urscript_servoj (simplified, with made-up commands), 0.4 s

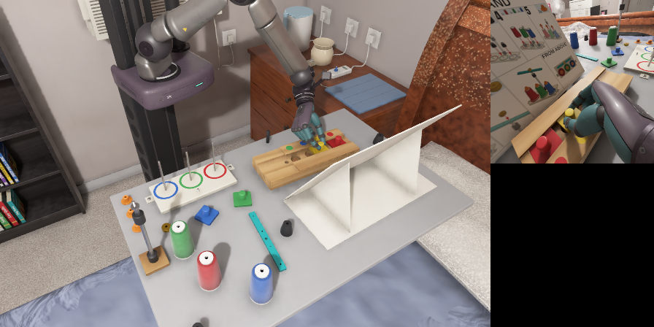R joints -31 58 17 92 93 -68 21, 578 241 58, 69 10 -71, 16 -99 2, 5, tips 15 33 124, 15 61 125, 7 45 63, -10 42 56, -22 42 51. Torso joints 699. Base. Camera 1052 -483 754, -55 48 -68, 66 75 -1
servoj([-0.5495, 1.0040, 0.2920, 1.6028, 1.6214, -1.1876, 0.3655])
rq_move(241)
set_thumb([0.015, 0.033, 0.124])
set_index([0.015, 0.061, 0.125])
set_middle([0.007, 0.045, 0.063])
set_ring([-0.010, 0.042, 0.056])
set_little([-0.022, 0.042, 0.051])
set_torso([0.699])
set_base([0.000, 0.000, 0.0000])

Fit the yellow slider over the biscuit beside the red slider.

servoj([-0.5648, 1.0276, 0.3006, 1.5501, 1.6349, -1.2035, 0.3395])
rq_move(255)
set_thumb([0.016, 0.037, 0.123])
set_index([0.016, 0.056, 0.124])
set_ring([-0.011, 0.042, 0.056])
set_little([-0.022, 0.042, 0.050])
